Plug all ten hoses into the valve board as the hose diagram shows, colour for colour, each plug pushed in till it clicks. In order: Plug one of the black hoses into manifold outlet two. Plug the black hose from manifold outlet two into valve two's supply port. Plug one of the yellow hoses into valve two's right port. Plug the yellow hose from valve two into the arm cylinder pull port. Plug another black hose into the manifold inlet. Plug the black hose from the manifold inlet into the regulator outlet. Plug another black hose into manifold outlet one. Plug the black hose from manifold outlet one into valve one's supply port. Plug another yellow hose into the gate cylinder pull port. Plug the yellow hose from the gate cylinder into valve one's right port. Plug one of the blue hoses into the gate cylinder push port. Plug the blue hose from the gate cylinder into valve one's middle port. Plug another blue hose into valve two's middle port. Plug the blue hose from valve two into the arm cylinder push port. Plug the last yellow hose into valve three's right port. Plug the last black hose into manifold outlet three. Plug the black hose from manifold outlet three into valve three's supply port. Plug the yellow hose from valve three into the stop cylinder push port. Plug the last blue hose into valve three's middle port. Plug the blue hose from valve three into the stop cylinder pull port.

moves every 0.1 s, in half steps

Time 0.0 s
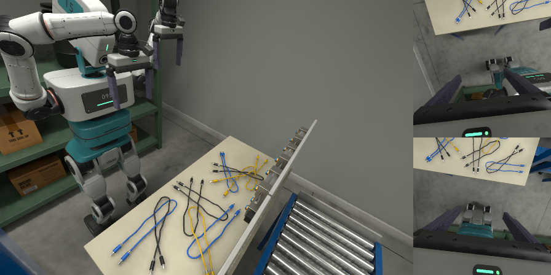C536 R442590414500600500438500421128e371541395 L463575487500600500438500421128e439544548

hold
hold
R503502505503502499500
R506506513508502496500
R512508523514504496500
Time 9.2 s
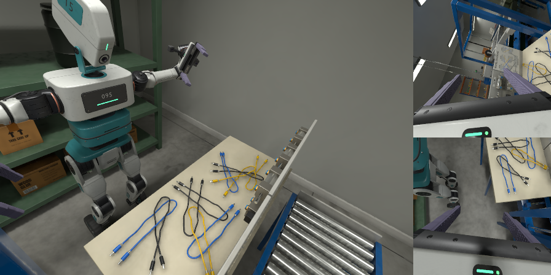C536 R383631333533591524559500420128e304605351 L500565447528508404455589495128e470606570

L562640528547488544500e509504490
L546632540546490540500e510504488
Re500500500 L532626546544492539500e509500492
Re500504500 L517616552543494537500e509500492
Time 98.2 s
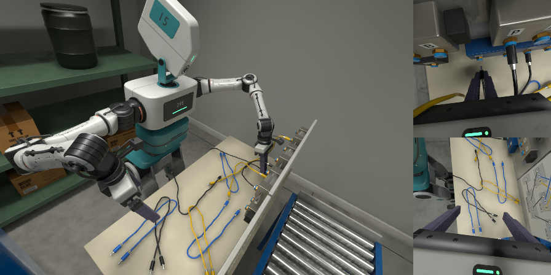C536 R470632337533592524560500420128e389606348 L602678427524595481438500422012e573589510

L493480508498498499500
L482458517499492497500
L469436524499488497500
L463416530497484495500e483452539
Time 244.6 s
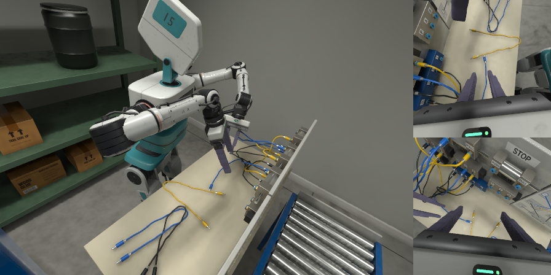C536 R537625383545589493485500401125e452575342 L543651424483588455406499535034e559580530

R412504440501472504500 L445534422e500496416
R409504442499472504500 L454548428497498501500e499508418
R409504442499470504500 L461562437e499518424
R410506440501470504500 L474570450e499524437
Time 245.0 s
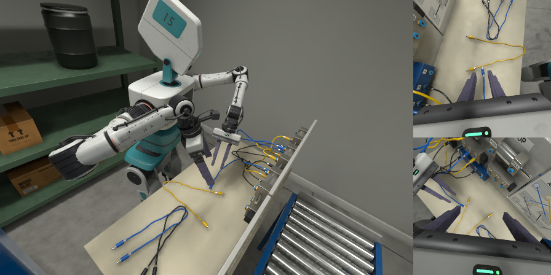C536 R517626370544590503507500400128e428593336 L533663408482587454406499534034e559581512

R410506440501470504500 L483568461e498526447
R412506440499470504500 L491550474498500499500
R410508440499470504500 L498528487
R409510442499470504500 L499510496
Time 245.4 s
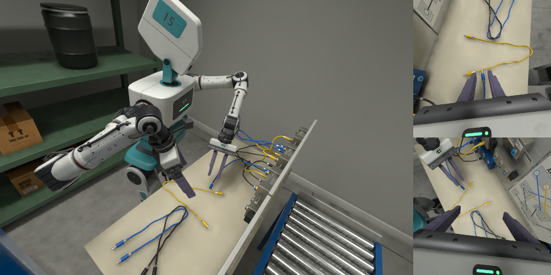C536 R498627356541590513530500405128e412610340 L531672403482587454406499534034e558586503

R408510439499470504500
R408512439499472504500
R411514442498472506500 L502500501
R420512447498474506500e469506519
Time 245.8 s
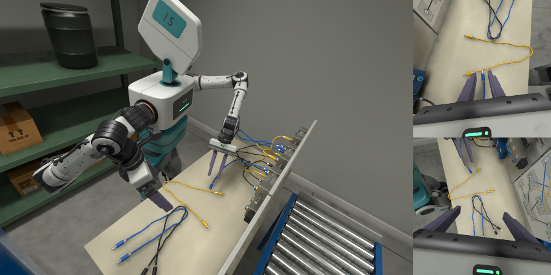C536 R478630344536591521550500413128e403621345 L531672403483587454406499534034e558586503

R431510453499478504500e459484523
R450508465499484504500e467480519
R471504480497490501500e479484512
R487502489e487490508
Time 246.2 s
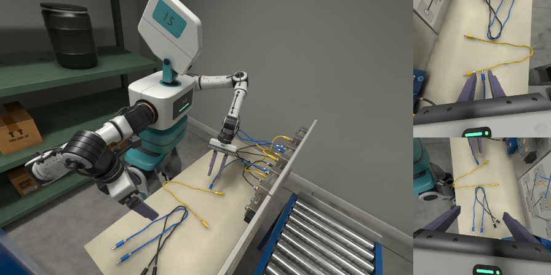C536 R469631337533591524559500419128e396618349 L531672403483587454406499534034e558586503

Re497496501
hold
hold
L500510500498500499497
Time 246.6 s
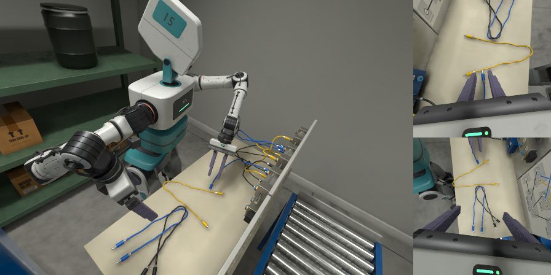C536 R469631337533591524559500419128e396617349 L531672403483587453406500534034e558586503

L500526500498498499497
L500548500498498499500
L500562500497500501500
L500560500497500501500e502528486
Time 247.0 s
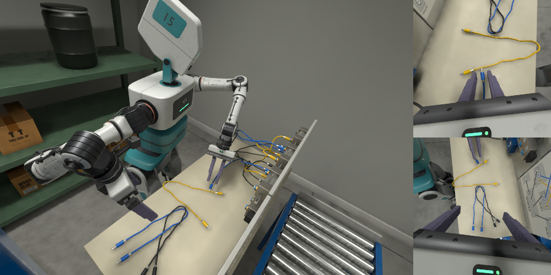C536 R469631337533591524559500419128e396617349 L531683403482586452406500534031e559591502

L502546501
L502530501
L500518500
L500508500
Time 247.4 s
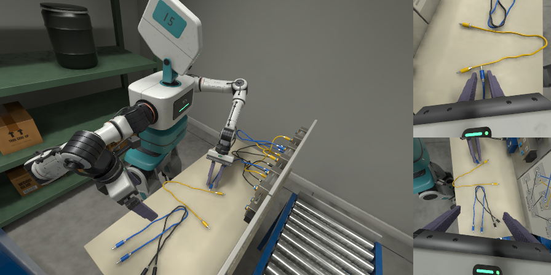C536 R469631337533591524559500419128e396617349 L531689403483586451406500534031e559594500

hold
hold
L500500500500500500469
hold
hold
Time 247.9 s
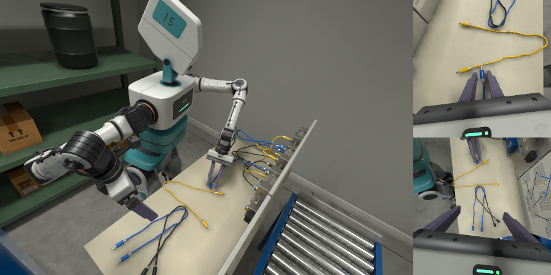C536 R469631337533591524559500419128e396617349 L531690403483586451406500533018e559595500

hold
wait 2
L500498500
L503490505
L505478512
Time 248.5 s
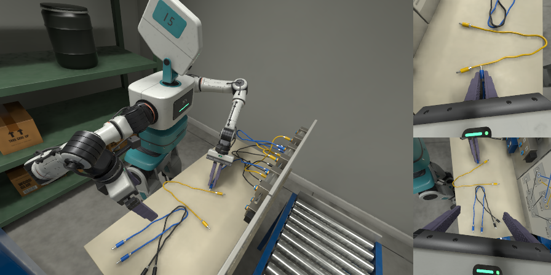C536 R469631337533591524559500419128e396617349 L532689404483586451406500533012e560594500

L507458523
L511444533e503464543
L510452528
L505472516
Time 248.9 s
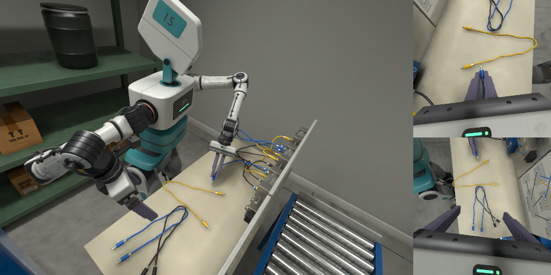C536 R469631337533591524559500419128e396617349 L534679410483586451406500533012e560588508

L502488507
hold
hold
hold
L501494504
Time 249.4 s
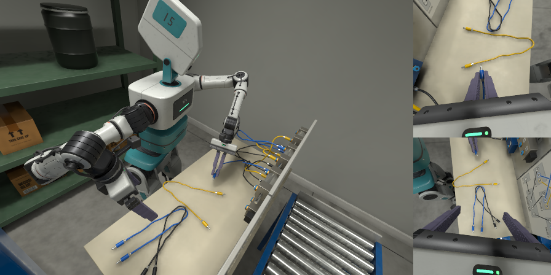C536 R469631337533591524559500419128e396617349 L534677410483586451406500533012e560587510

L503482511
L509458524
L514438536
L520424542500498500500e494466565
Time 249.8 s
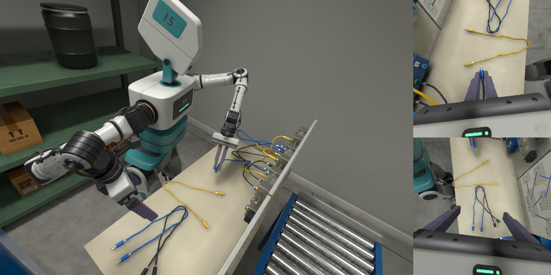C536 R469631337533591524559500419128e396617349 L536668415483586451406500533012e560584518

L527418546502494501500e489464568
L542426547502486501500e487470567
L559438544502478501500e486476565
L572450544502470501500e483478560
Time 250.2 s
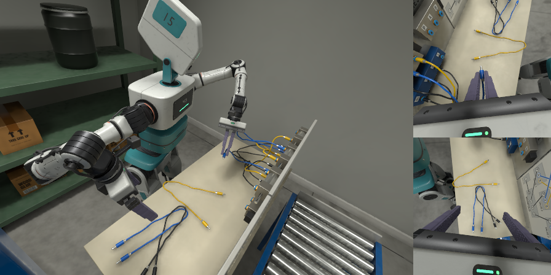C536 R469631337533591524559500419128e396617349 L545652426488586450403500523012e557577533

L580456545500464500500e480480555
L583460543500462500500e480482550
L583462543503464499500e480484542
L583462543503464499500e483486534
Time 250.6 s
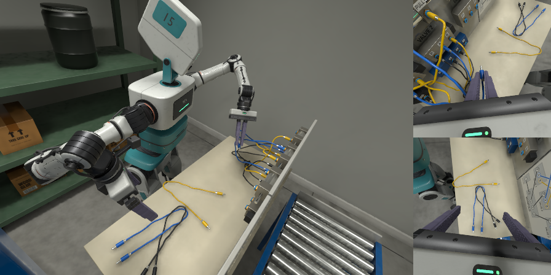C536 R469631337533591524559500419128e396617349 L563643436502586449400500496012e553573544

L585460544500462500500e481486532
L585462544502462501500e483486526
L582464545503464499500e486488519
L583466543501464498500e485486514
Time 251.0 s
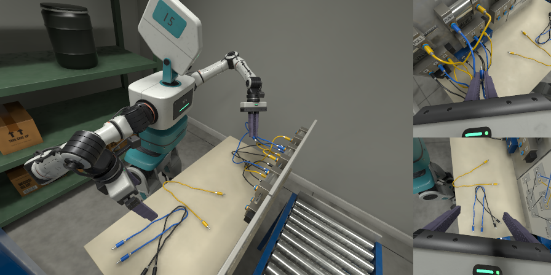C536 R469631337533591524559500419128e396617349 L581634446516586452405500468012e549571550

L585466544501462498500
L584468546502462501500
L583470548502462501500
L583472548503462499500e494486494
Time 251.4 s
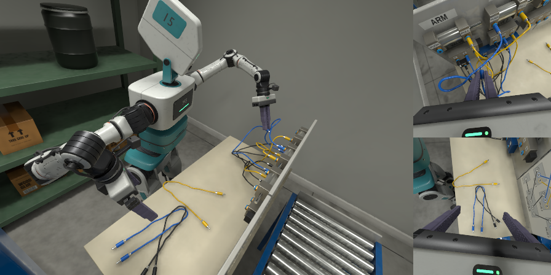C536 R469631337533591524559500419128e396617349 L600627456528586459418499443012e548569551

L583472543503464499500e496484486
L583480531501468498500e503490476
L581490517500472500500e512496464
L573502494500482500500
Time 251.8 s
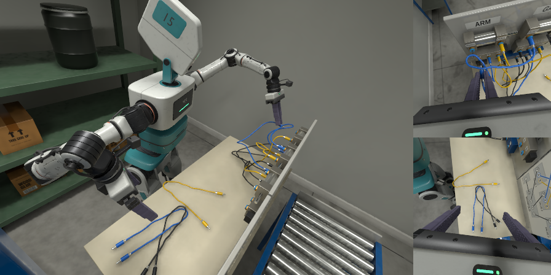C536 R469631337533591523559500419128e396617349 L618623463537587467435499424012e548567546

L562510476501492498500
L541512475
L523508482
L514502488
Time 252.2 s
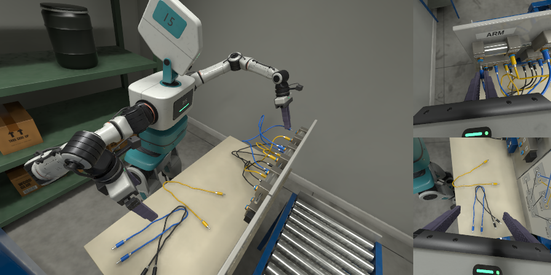C536 R469631337533591523559500419128e396617349 L627625459539587469438500422012e553570537

L514500488
L514500488
L515500486
L514500488
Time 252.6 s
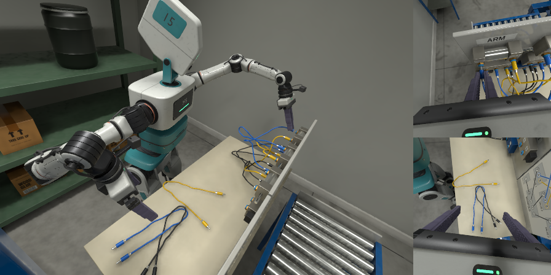C536 R469631337533591523559500419128e396617349 L631625456539587469438500422012e554571533

L514502488
L514502490
hold
hold
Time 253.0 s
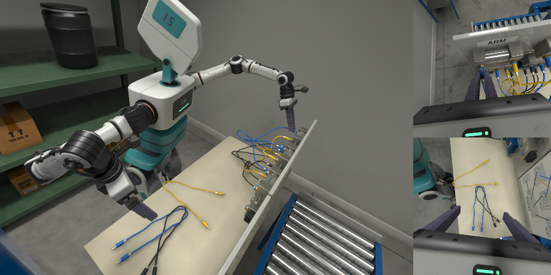C536 R469631337533591523559500419128e396617349 L632625455538587469438500422012e555572531

hold
hold
hold
L512500489
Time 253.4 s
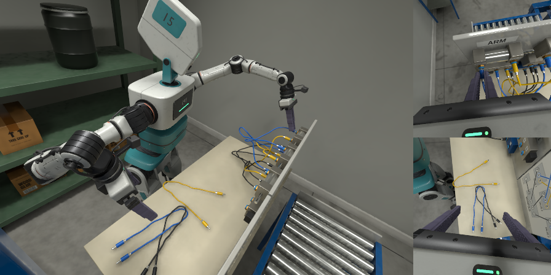C536 R469631337533591523559500419128e396617349 L632625455538587469438500422012e555572531

L518500485499498497500
L520502483496498494500
L523502482492500491500e499498504
L517502487492502491500
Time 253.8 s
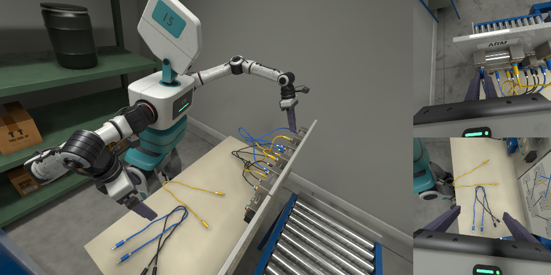C536 R469631337533591523559499419128e396617349 L633625454539587469438500421012e555572529

hold
L519498487502500501500
L517496487506500506500
L514498490
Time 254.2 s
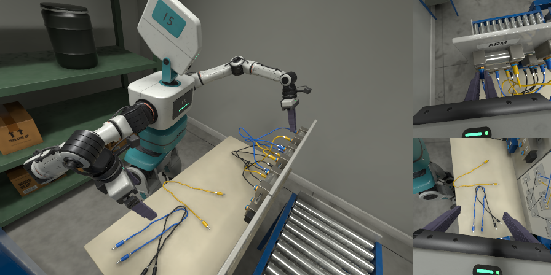C536 R468631337533591523559499419128e396617349 L633625454535589472438500422012e556573525

L509498492494500492500
L508498494
hold
hold
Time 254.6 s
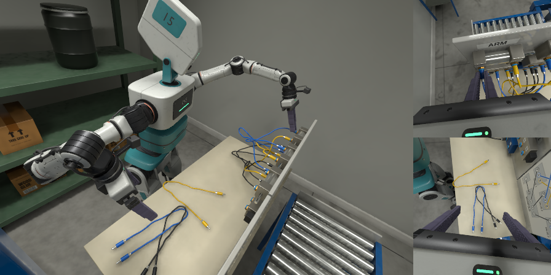C536 R469631337533591523559500419128e396617349 L633625454537588471438500422012e556572527

L503498497
R503502499501500503500 L497498501497500497516
hold
hold
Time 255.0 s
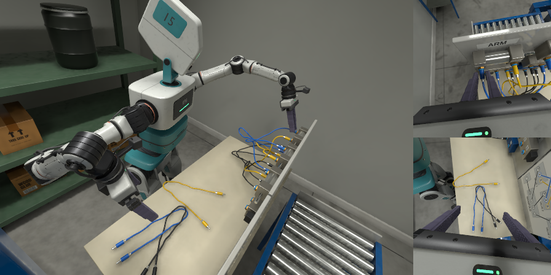C536 R469631337532592524559501419128e396617349 L633625454538587470438500422028e555572529

L497498501
R501500503501500498460 L497498501
R506502506500502500460e495492503 L497492503
R515504513500506500460e495486503 L491482508
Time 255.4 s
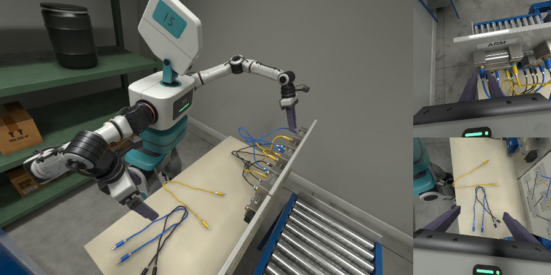C536 R470632338532592524558501418124e396616349 L632624455538587470438500422028e555571529

R535510530499512502500e490478505 L480462517500502500500
R554518547497516501460e495474503 L466446527500506500500
R569524560497520501460e509482492 L454452538501518503500
R578526565500524500460 L448470544503532503540
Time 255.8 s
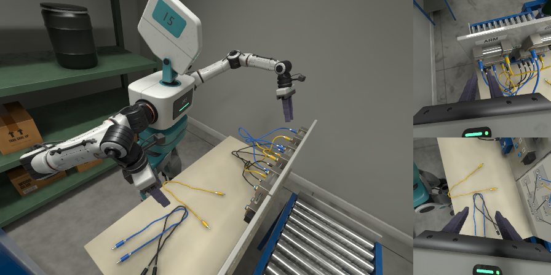C536 R482636349534592518546500411069e395612349 L624614462535588467430500428028e551567537

R580528565500526500460 L447492546503546503540
R579530567500524500476 L445508547503556503540e492522565
R579532567499524502500 L442522549503560503540e494528559
R578534565499524502500 L442528549503562503540e496534551
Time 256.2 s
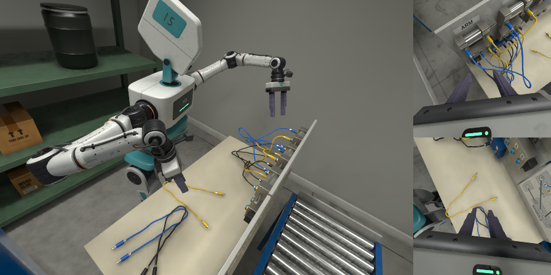C536 R500643364535593511529500404034e406608342 L611616472518589458407501463075e549572552

R578536565500524500500 L444534549505562504540e497534543
R578538565500524500500 L444536549506560502540e497532537
R578540565500524500500 L444540549504560501524e495532534
R576540564501524498500 L444542549504560501500
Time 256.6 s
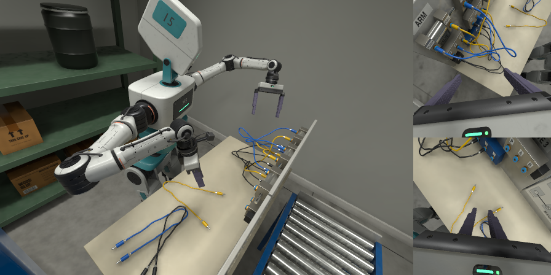C536 R517651378535593504511500401034e429605335 L599624483497590457400501508128e548579561

R576540564500524494500 L451542547504554501500
R575542562501524492500 L458536539504546501500
R572548557500522487500e606508509 L471526526504530501500
R570552545499518485500e587514511 L483514513502516501500
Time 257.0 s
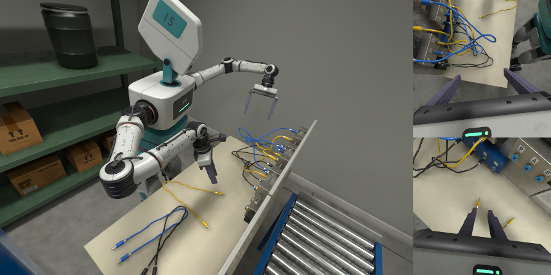C536 R533661391541591497494500400034e454606335 L591631490485591462407500537128e547584566

R558556529499512485500 L494506504
R544558512500506487500 L500502500500502500500
R529544501501502492500
R516526497499500496500
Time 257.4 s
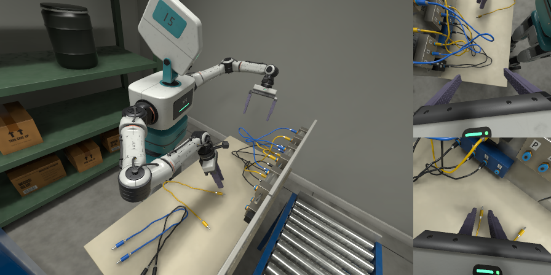C536 R541672394548588495489501401034e464611337 L591631491484591462408500539128e547585566

R507510498
R503502499
hold
hold
R501512498499502497497
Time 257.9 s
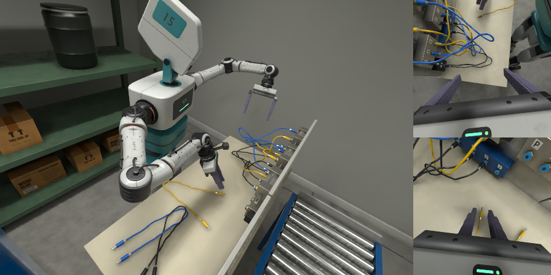C536 R542673394548587495489500401034e464612337 L591631491484591462408500539128e547585566

R501526498499504497497
R501546498499508497500
R503560499499510496500
R502558501
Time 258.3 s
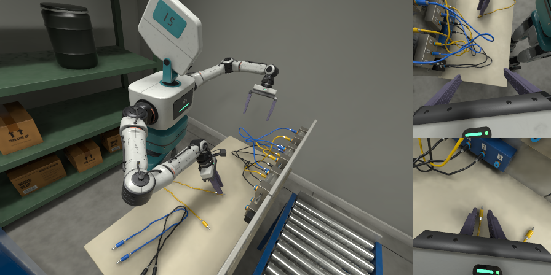C536 R542684394550586492484500401031e465617338 L591631491484591462408500539128e547585566

R500546500501502498500e504516506
R501530498
R501516498
hold
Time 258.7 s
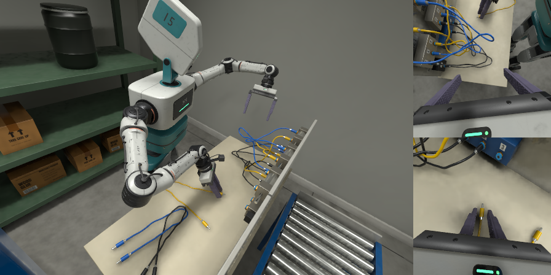C536 R542690393550586492483500401031e465620338 L591631491484591462408500539128e547585566

R500502500
hold
R500500500500500500469
hold
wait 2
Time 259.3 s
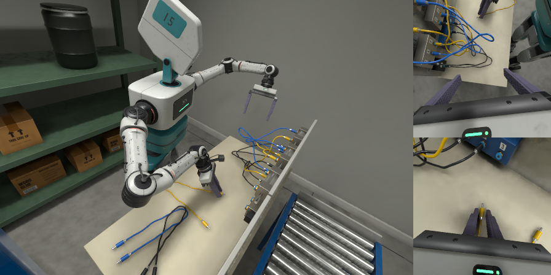C536 R542690393550586492483500401014e465620338 L591631491484591462408500539128e547585566

hold
hold
R497494501
R493486502
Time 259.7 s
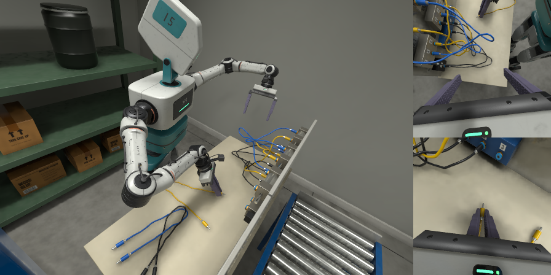C536 R542689394550586492483500401012e465620338 L591631491484591462408500539128e547585566

R482468503
R469448505
R468446507
R478462503
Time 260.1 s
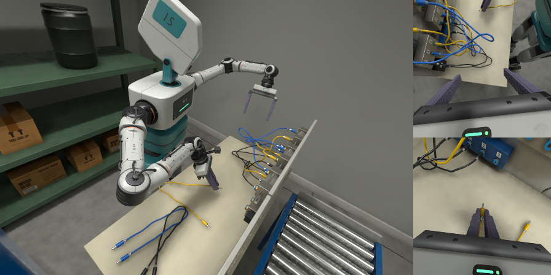C536 R536679395551586492483500401012e462616337 L591631491484591462408500539128e547585566

R489482503499500502500 L500500500
R496494501
hold
hold
R500500500
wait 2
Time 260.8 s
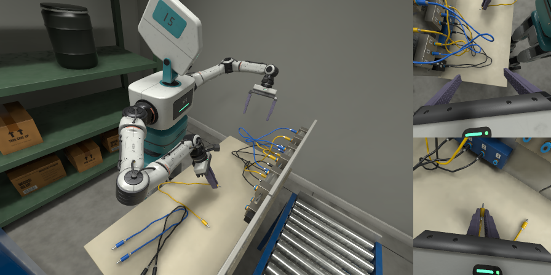C536 R535677395550586491483500401012e461615337 L591631491484591462408500539128e547585566

R497496501501500503500
R496488501502500507500
R490476497501502515500
R485460493502506520500
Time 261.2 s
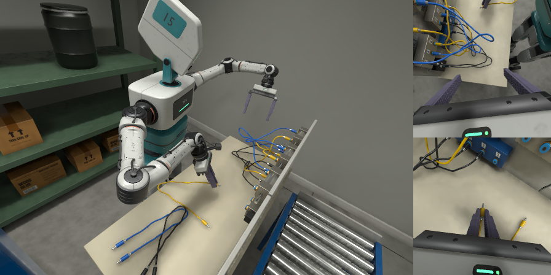C536 R533675395545589492483500402012e462613337 L591631491484591462408500539128e547585566

R490446480504512514500
R498438461502520507500e489464496 Le500500500
R510436442498528499500e485466495
R520438431496534492500e484474497
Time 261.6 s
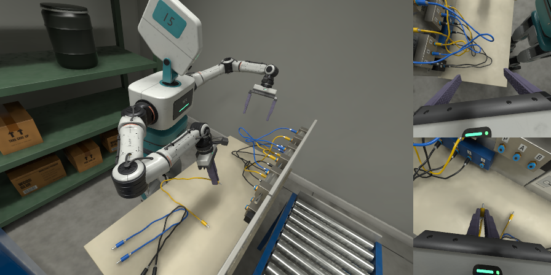C536 R533661387538591487469500405012e461606336 L591631491484591462408500539128e547585566

R521444427496536492500
R523452428496536492500
R529464428496532492500
R537478430494526494500
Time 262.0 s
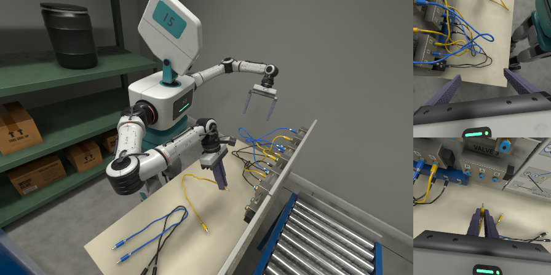C536 R539651371538589475445501417012e459602336 L591631491484591462408500539128e547585566

R545496439496518494500
R547510450495508496500
R536512467497502497500
R523508482
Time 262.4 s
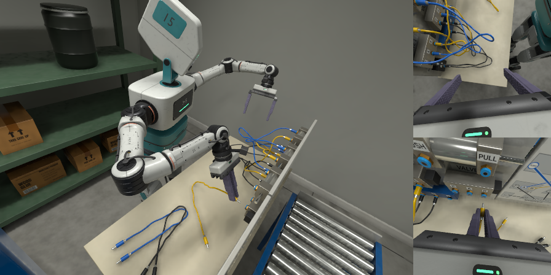C536 R548652360538587470438500422012e462604336 L591631491484591462408500539128e547585566

R514502488
R514500490
R516500488
R516500488
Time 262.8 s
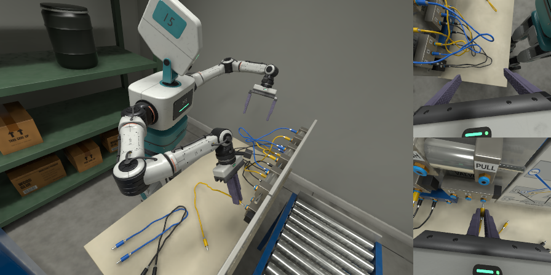C536 R551652357539587470438500422012e463604337 L591631491484591462408500539128e547585566

R514500488e504494501
R512500489498500499500
R509500490
hold
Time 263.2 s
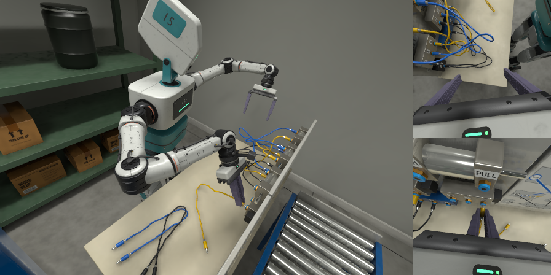C536 R553652355539587470438500421012e464603337 L591631491484591462408500539128e547585566

hold
hold
L500500500
R509500490
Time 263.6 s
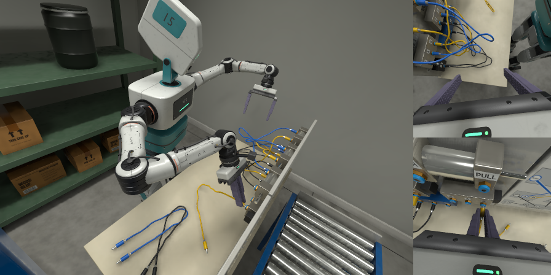C536 R554652355539587469438500421012e464603337 L591631491484591462408500539128e547585566

R518500485
R520500483497502495500
R523502482495502490500
R518502485492500491500
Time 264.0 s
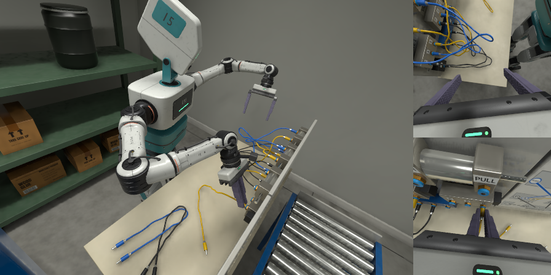C536 R555652354540586469438500422012e465604337 L590631491484591462408500539128e547585566

R515502486496500494500
R515500486502500501500
R515498486508500507500
R512498489503502503500
